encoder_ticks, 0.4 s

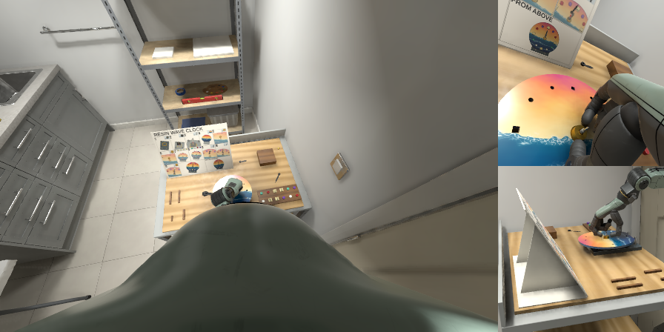R joints -20 -10 103 -26 -66 47, 490 75 57, 0 -1 -100, 93 -37 0, 16, tips 22 32 129, 23 80 130, 8 53 89, -13 49 80. Torso joints 822. Base. Camera 99 -3 968, 53 -2 -85, -4 -100 0
1822,1934,3215,1747,1297,2579,16,22,32,129,23,80,130,8,53,89,-13,49,80,822,0,0,2048

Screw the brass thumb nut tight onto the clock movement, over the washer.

1923,1911,3234,1955,1415,2195,16,22,32,129,23,80,130,8,53,89,-13,49,80,822,0,0,2048
